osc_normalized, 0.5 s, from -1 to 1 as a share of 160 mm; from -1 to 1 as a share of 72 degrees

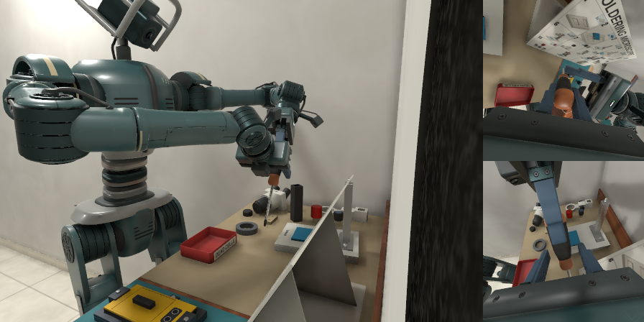R 427 137 259, -19 79 -59, 97 24 1, 54. L 419 163 289, 15 -59 -79, 30 -73 61, 29. Base. Camera 793 -459 418, -61 77 -18, 79 62 -2

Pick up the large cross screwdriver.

[0.068, -0.284, 0.210, 0.000, 0.000, 0.000, 0.01, -0.030, 0.056, -0.022, 0.022, 0.011, 0.003, 0.97, 0.000, 0.000, 0.000]
